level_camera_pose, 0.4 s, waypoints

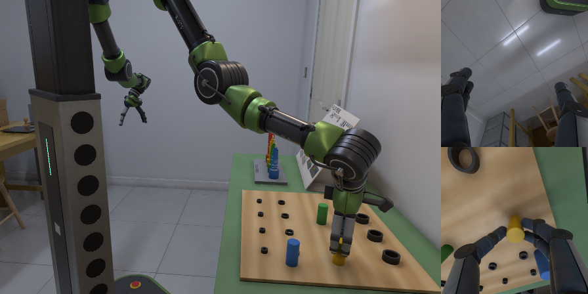R 273 378 603, 0 100 0, -42 0 -91, 21, tips 0 -20 145, 12 18 147, -12 19 146. L -490 334 1743, 0 100 0, -70 0 -71, 126, tips 0 75 145, 12 -74 147, -12 -74 147. Base. Camera 433, 1 26 97, 100 -2 0
R568595401500600500458500409021t500500500i500500500m500500500 L377584686500600500430500429126t500500500i500500500m500500500 B500500500

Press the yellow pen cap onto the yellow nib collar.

R568592401500600500458500409005t500510496i500492497m500494498
